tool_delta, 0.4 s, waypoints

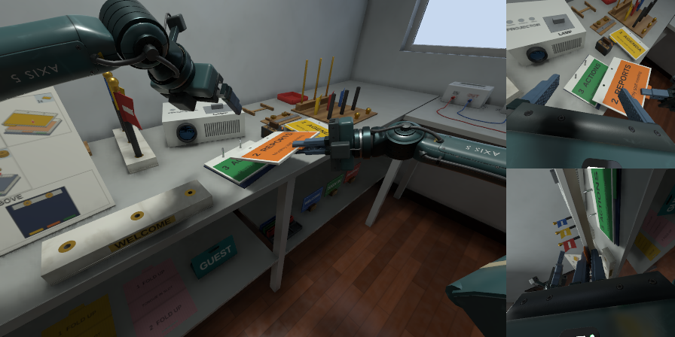R 109 241 449, -91 25 34, 20 96 -17, 6. L -90 142 457, 27 65 72, 94 -1 -34, 110. Base. Head -20 34. Camera 352, 0 56 83, 100 0 0

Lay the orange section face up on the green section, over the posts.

R535488608499503500494 L500500500 B500500500
